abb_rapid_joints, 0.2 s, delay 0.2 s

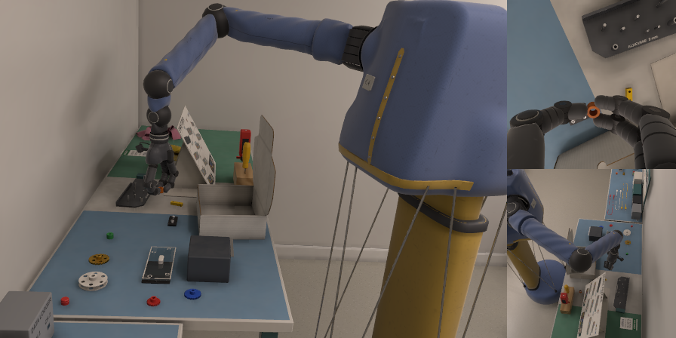R joints 100 48 -124 106 -65 -1 -84, 700 -348 84, -3 -3 -100, -63 -77 4, 8, tips 0 -17 158, 15 14 160, -15 14 160. Torso joints 851. Camera 839 1090 666, -29 -90 -32, -96 28 8
MoveAbsJ [99.7,47.7,-124.0,106.2,-64.8,-0.6,-84.3], vmax, fine, tool0;
g_MoveTo 8.1;
Set_thumb [0.0,-16.9,158.4];
Set_index [15.2,13.6,159.9];
Set_middle [-15.2,13.7,160.0];
Set_torso [850.6];

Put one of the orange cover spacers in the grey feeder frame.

MoveAbsJ [97.6,48.5,-124.9,94.5,-63.1,2.7,-86.6], vmax, fine, tool0;
g_MoveTo 0.0;
Set_thumb [0.0,-14.6,157.4];
Set_index [15.2,11.4,159.0];
Set_middle [-15.2,11.8,159.1];
Set_torso [854.7];
